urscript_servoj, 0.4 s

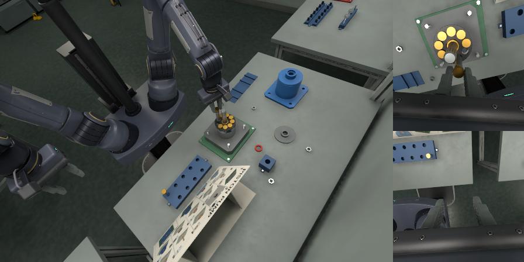R joints 2 -12 2 97 -20 95 -1, 302 -320 1202, 0 0 -100, 0 -100 0, 50. L joints -32 14 -26 115 -17 55 -3, 379 196 1013, 0 0 -100, -34 -94 0, 19. Torso joints 539. Base. Camera 733 -143 1649, -46 28 -84, 74 65 -19
servoj([0.0284, -0.2112, 0.0359, 1.6983, -0.3428, 1.6500, -0.0222]) # right
rq_move(139) # right
servoj([-0.5657, 0.2517, -0.4530, 2.0080, -0.2883, 0.9671, -0.0555]) # left
rq_move(211) # left
set_torso([0.539])
set_base([0.000, 0.000, 0.0000])

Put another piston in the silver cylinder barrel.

servoj([-0.5169, 0.3331, -0.4536, 2.0571, -0.2770, 0.8285, -0.0741]) # left
rq_move(234) # left
set_base([0.000, 0.000, 0.0001])
